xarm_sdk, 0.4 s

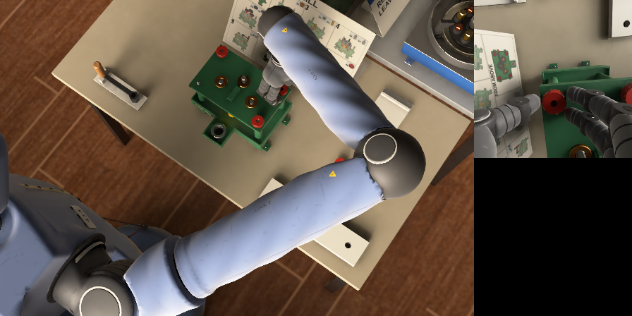R 734 -166 981, -1 0 -100, -99 14 1, 33, tips 0 -29 177, 15 28 178, -15 27 178. Base. Camera 196 -504 2509, 19 20 -96, 59 -81 -5
arm.set_servo_cartesian([734.2, -165.8, 980.7, 179.5, 0.0, -98.2])
arm.set_gripper_position(186)
arm.move_thumb(0.0, -28.7, 176.9)
arm.move_index(15.2, 27.5, 178.4)
arm.move_middle(-15.2, 26.8, 178.3)
base.move(0.0, 0.0, 0.0)

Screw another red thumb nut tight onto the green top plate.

arm.set_servo_cartesian([733.1, -165.6, 981.1, 179.7, 0.3, -53.4])
arm.set_gripper_position(182)
arm.move_thumb(0.0, -28.6, 176.9)
arm.move_index(15.2, 27.0, 178.0)
arm.move_middle(-15.2, 26.7, 178.4)
